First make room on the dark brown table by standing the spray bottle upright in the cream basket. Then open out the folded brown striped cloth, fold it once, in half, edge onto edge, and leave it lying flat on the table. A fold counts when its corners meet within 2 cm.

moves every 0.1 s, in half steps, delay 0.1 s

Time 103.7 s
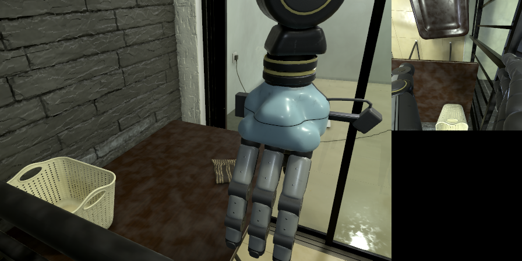C526 R526567332500600500451500413152t500408676i530590678m500590678r470590678e619429325

hold
R504500509500500502500t500503500i500497500m500497500r500497500
R512502523501500504500t500507500i500493500m500493500r500493500
R524502545503498507500t500510500i500490500m500490500r500490500
R533502565506496511500t500510499i500490499m500490499r500490499
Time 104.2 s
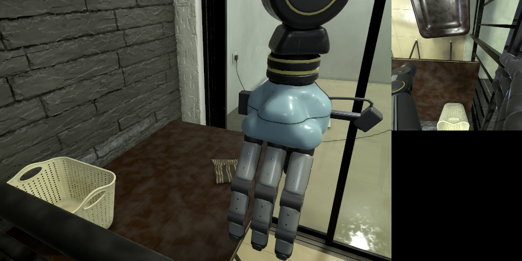C526 R527567335498600500452499412148t500413677i530584679m500584679r470584679e620428325

R542504583505496515500t500509499i500490499m500490499r500490499
R549506592507496518500t500507500i500490500m500490500r500490500
R549506598507498518500t500506500i500490500m500490500r500490500
R550504596507496518500t500506500i500489500m500489500r500489500
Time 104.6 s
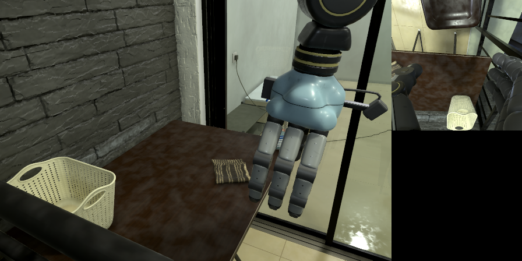C526 R536568352487599504454498411124t500423676i530571678m500571678r470571678e628423330

R550504596507496518500t500507499i500489500m500489500r500489500
R552506597507496518500t500508499i500489500m500489500r500489500
R548506594507498516500t500509500i500489500m500489500r500489500
R545506589507498516500t500509500i500495500m500495500r500495500e538494535
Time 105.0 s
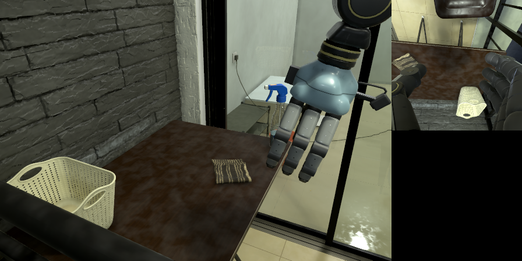C526 R546569373475596508457497410102t500432676i530558678m500558678r470558678e638420338

R542506583507496516500t500510500i500495500m500495500r500495500e536496537
R539504576508496514500t500510500e537498543
R536504571506498513500t500499500i500499500m500499500r500499500e540502548
R533506565504498511500t500507500i500494500m500494500r500494500e542506550
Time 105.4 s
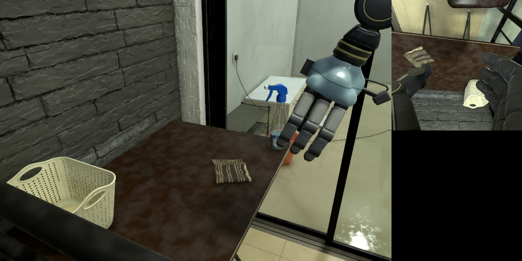C526 R554570390465593512460497409087t500442676i530552678m500552678r470552678e646419347

R531506563504498511500t500501500i500499500m500499500r500499500
R532504561504498511500t500504500
R532504561504498511500t500502500i500499500m500499500r500499500
R530504560506498511500t500511500i500495500m500495500r500495500
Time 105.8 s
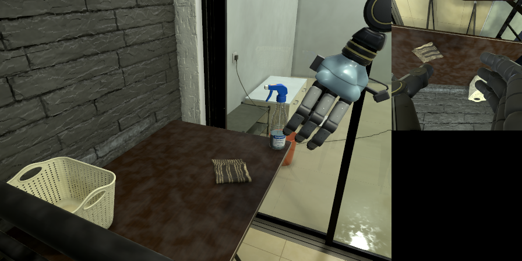C526 R560571403458589515461497408083t500444676i530550678m500550678r470550678e655421358

R530504560504498513500t500501500i500501500m500501500r500501500
R532504561504498513500t500501500
R533504565504498513500r500503500
R533506565506498511500
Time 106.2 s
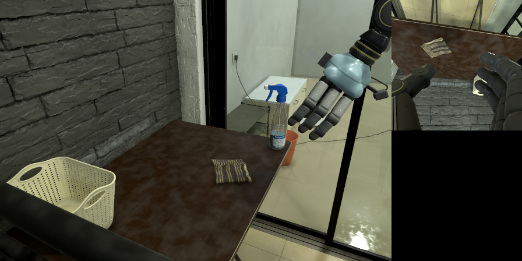C526 R567572416450585517463496407079t500448676i530550678m500550678r470550678e667424370

R533506565506496511500
R534506569506496513500
R538506574503498515500
R539506578505498515500
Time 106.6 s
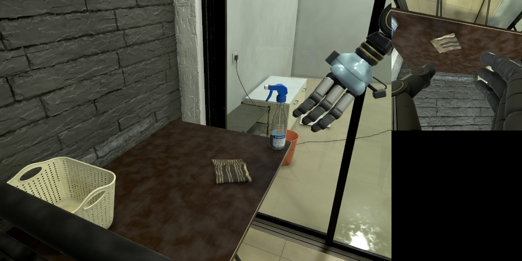C526 R573573430443580519465497406079t500448676i530550678m500550678r470550678e682431383

R540506580505496515500
R542508583505496515500
R545508589507498518500
R545508589507498518500
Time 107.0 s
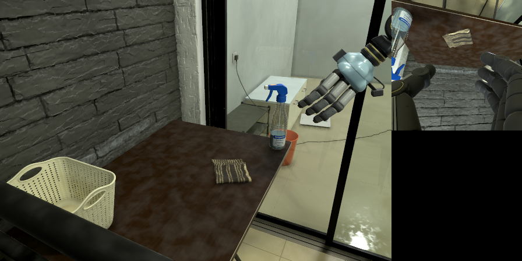C526 R582574447435573520467497405079t500448676i530550678m500550678r470550678e702443397

R545508591507496518500
R545508589507496518500
R543508587507496518500
R542506583507498518500e597618527
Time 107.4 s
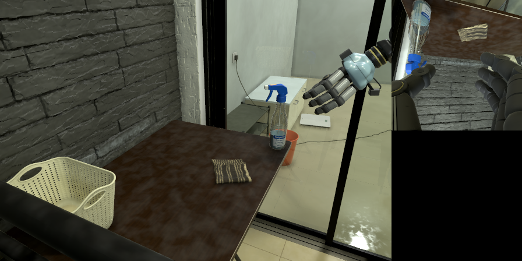C526 R591575466426564522470498405079t500448676i530550678m500550678r470550678e726464407

R540508580507498518500
R537508580505498515500
R537508578505498515500
R532506569506498513500
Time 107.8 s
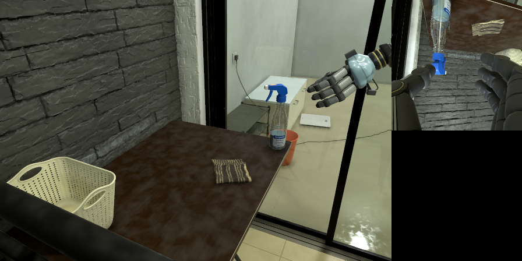C526 R599576483419554523472499404079t500448676i530550678m500550678r470550678e744489412

R529506556506498511500
R519502540504498509500
R512502524
R504500511
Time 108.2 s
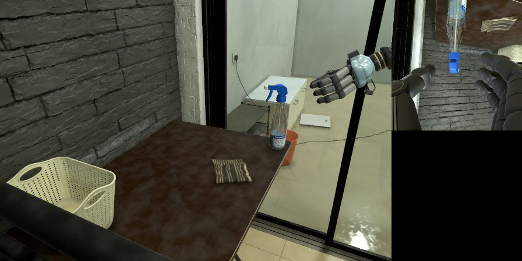C526 R604577494415547523474500403079t500448676i530550678m500550678r470550678e752509413

hold
hold
hold
R485508503t500502500i500498500m500498500r500498500
R468518508t500505500i500495500m500495500r500495500
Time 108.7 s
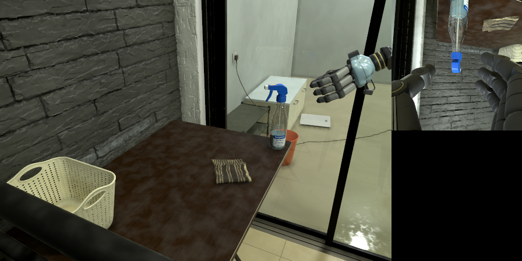C526 R605577495415547523474500403079t500448676i530550678m500550678r470550678e753511413

R447532515
R434538519t500505500i500495500m500495500r500495500
R425542519t500505500i500495500m500495500r500495500
R427540520t500505500i500495500m500495500r500495500
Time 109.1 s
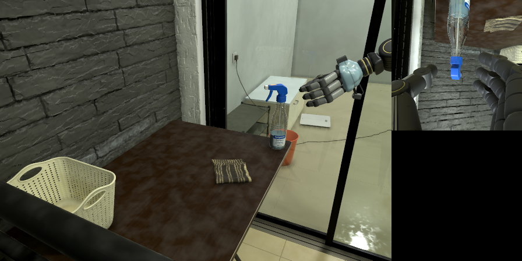C526 R595583498415547523474500403070t500452676i530546678m500546678r470545678e744516418

R438536515t500503499i500498500m500498500r500498500
R449528513t500511498i500495499m500495499r500495499
R460522509t500502500i500499500m500499500r500499500
R468518508t500507499i500496500m500496500r500496500
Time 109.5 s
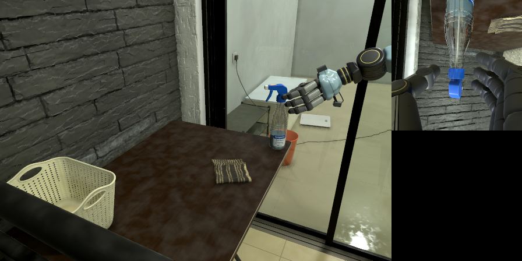C526 R582591501415547523474500403060t500458675i530541678m500541678r470541678e731522423

R472514507t500497501i500501501m500501501r500501501
R477512506r500501500
R486508501i500501500m500501500
R496502501
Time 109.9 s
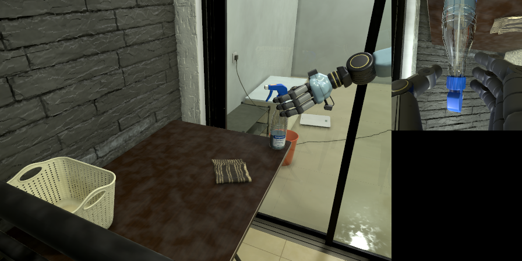C526 R575594503415547523474500403057t500460676i530540678m500540678r470540678e725525425

hold
hold
R493500503
R487500504
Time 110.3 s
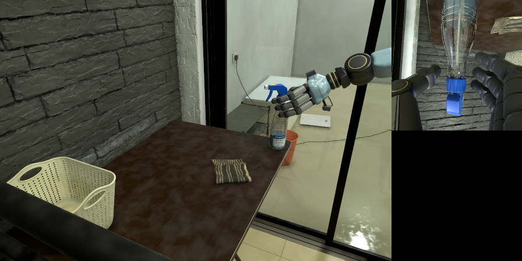C526 R575594503415547523474500403059t500458676i530540678m500540678r470540678e725525425

R487500502
hold
hold
hold
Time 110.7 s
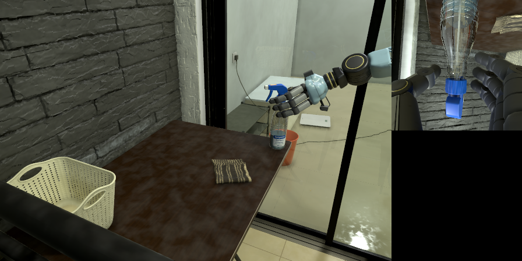C526 R573594504415547523474500403059t500458676i530540678m500540678r470540678e723525426

Rt500502500i500498500m500498500r500499500
Rt500505500i500495500m500495500r500495500
Rt500505500
Rt500505500i500495500m500495500r500495500
Rt500506500i500495500m500495500r500495500
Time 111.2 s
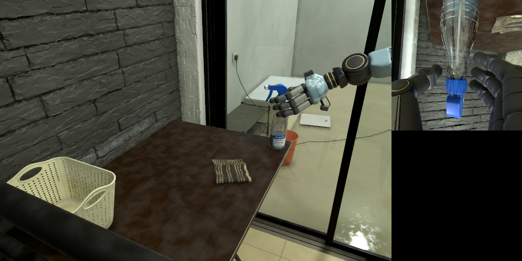C526 R573594504415547523474500403052t500461676i530537678m500537678r470537678e723525426

Rt500506500i500495500m500495500r500495500
Rt500506500i500495500m500495500r500495500
Rt500506500i500495500m500495500r500495500
Rt500506500i500495500m500495500r500495500
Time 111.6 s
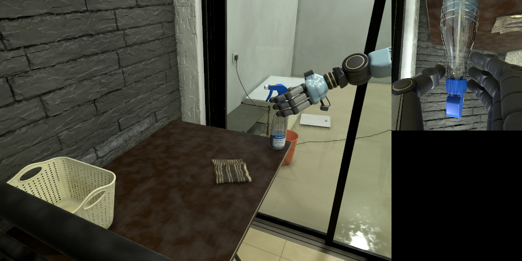C526 R573594504415547523474500403040t500468676i530531678m500531678r470531678e723525426

Rt500506500i500495500m500495500r500495500
Rt500506500i500500499m500495500r500496500
Rt500506500i500501500m500495500r500496500
Rt500506500m500495500r500496500
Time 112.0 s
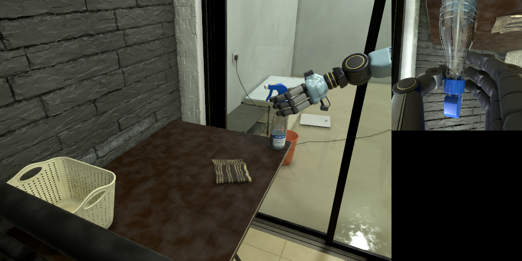C526 R573594504415547523474500403027t500474676i530527678m500525678r470526678e723525426

Rt500506500m500495500r500496500
Rt500500499m500495500r500496500
Rm500495500r500496500
Rt500499500m500495500r500495500
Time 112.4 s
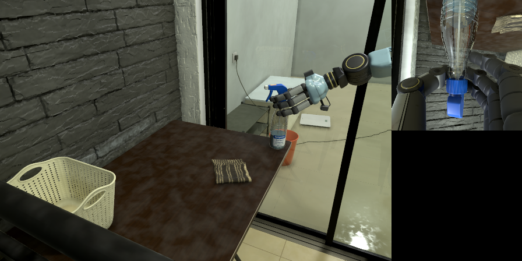C526 R573594504415547523474500403017t500479676i530529678m500519678r470521678e723525426

Rm500499500r500495500
Rm500501500r500495500
Rr500495500
Rr500495500
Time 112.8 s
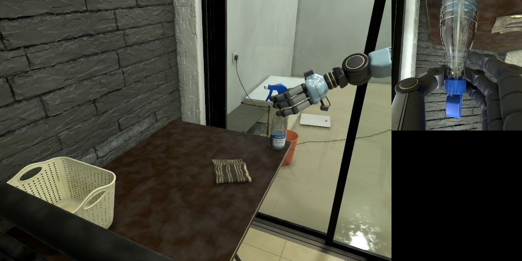C526 R573594504415547523474500403018t500477676i530529678m500517678r470516678e723525426

Rr500495500
Rr500494500
Rr500494500
Rt500506498i500497499m500497499r500499499
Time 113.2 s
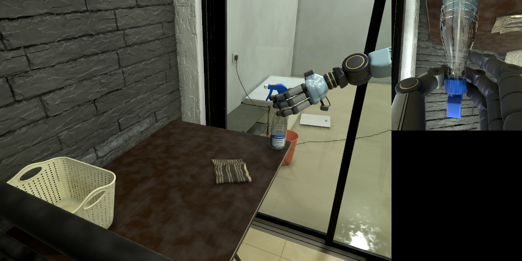C526 R573594504415547523474500403018t500477676i530529678m500518678r470511679e723525426

Rt500511496i500494499m500494498r500498498
Rt500515494i500492498m500492497r500496497
Ri500491498
Rt500510496i500490497r500496498
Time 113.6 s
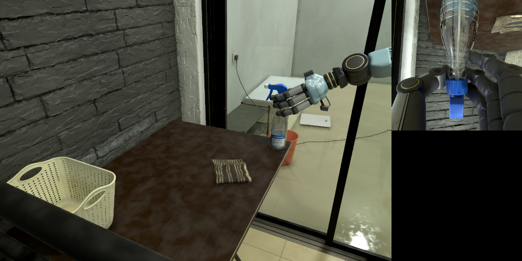C526 R573594504415547523474500403011t500482675i530528678m500516678r470508677e723525426

Rt500508498i500488497m500494498r500498500
Rt500507498r500499500
Rt500505498i500492498m500496499
Rt500502499i500498500m500499500
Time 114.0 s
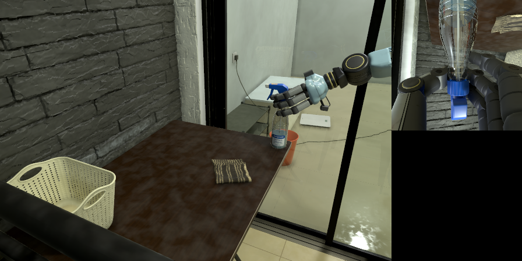C526 R573594504415547523474500403007t500484674i530527678m500514677r470506676e723525426

Rt500500499i500501500m500501500r500501500
Ri500502500m500501500
Rt500500499m500501500r500502500
Rt500499500i500501500m500502500r500502500
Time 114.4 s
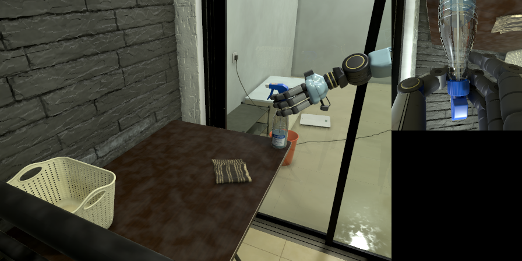C526 R573594504415547523474500404009t500483674i530529678m500515677r470506676e723525426

Rt500497500i500503500m500504500r500505500
Rt500491501i500507500m500510500r500513501
Rt500485501i500509499m500512500r500516501
Rt500485502i500511500m500513501r500522502
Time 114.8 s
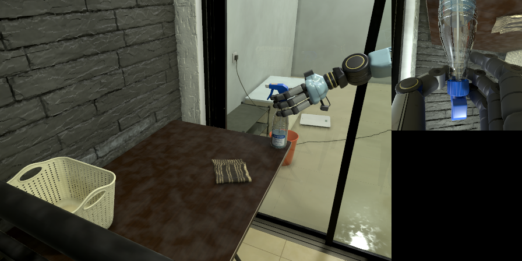C526 R573594504415547523474500403017t500479674i530532678m500520678r470511676e723525426

Rt500486501i500509500m500511500r500518501
Rt500490501i500505500m500507500r500512501
Rt500496500i500501500m500504500
Ri500499500
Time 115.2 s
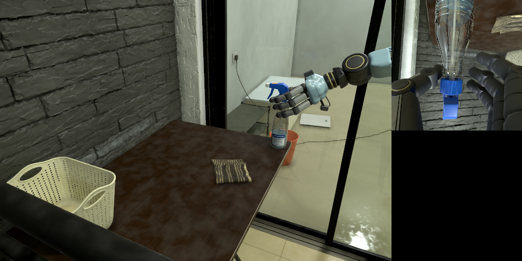C526 R573594504415547523474500403047t500463676i530543678m500534678r470533678e723525426

Ri500498500
Ri500497500
R502500500i500497500
R511500498i500497500
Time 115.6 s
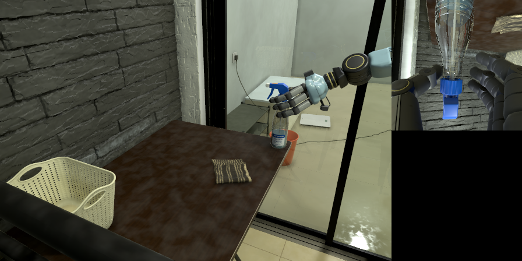C526 R573594504415547523474500403050t500462676i530542678m500535678r470535678e723525426

R517500497i500497500
R513498496i500497500e513496496
Ri500497500
Ri500497500
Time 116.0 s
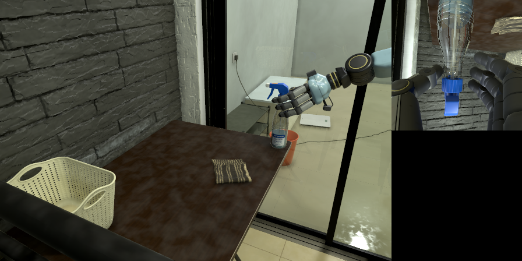C526 R575594503415547523474500404050t500462676i530538678m500535678r470535678e725525425

hold
Rt500501500m500498500r500499500
Rt500505500i500495500m500495500r500495500
Ri500495500
Rt500505500i500495500m500495500r500495500
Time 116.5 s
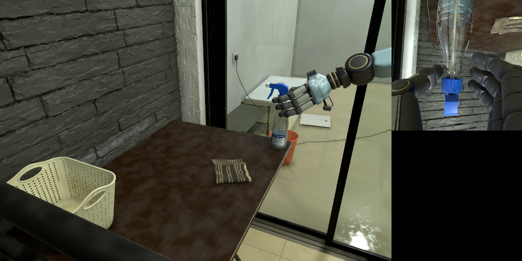C526 R575594503415547523474500403047t500463676i530535678m500533678r470534678e725525425

Rt500505500i500495500m500495500r500495500
Rt500504500i500495500m500495500r500495500
Rt500505500i500495500m500495500r500495500
Rt500505500i500495500m500495500r500495500
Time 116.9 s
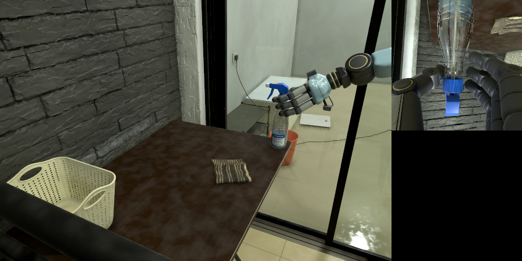C526 R575594503415547523474500403035t500469676i530528678m500527678r470527678e725525425

Ri500495500m500495500r500496500
Rt500499500i500495500m500495500r500495500
Rt500499500i500500499m500495500r500496500
Ri500500499m500495500r500495500
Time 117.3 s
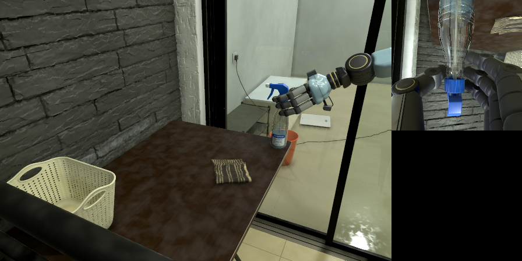C526 R575594503415547523474500403026t500472676i530524679m500521678r470522678e725525425

Rm500495500r500495500
Rm500495500r500495500
Rm500499500r500495500
Rm500501500r500495500
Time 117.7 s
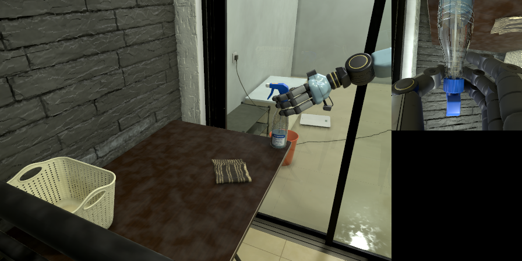C526 R575594503415547523474500403023t500470676i530524678m500516678r470516678e725525425

Rr500495500
Rr500495500
Rr500495500
Rt500503499i500499500m500498499r500500499
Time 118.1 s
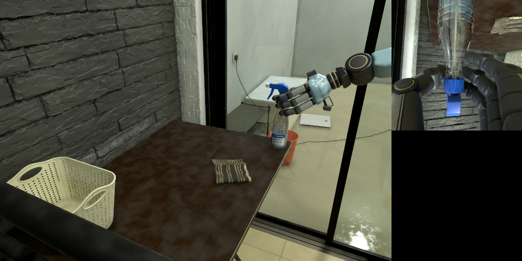C526 R575594503415547523474500403024t500470676i530524678m500517678r470510678e725525425

Rt500507499i500497500m500496499r500500499
Rt500507498r500500499
Ri500497499
Rt500506498i500496498m500495498r500499499
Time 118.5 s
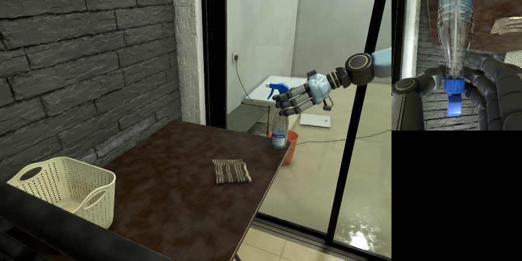C526 R575594503415547523474500403021t500472676i530524678m500517678r470509677e725525425

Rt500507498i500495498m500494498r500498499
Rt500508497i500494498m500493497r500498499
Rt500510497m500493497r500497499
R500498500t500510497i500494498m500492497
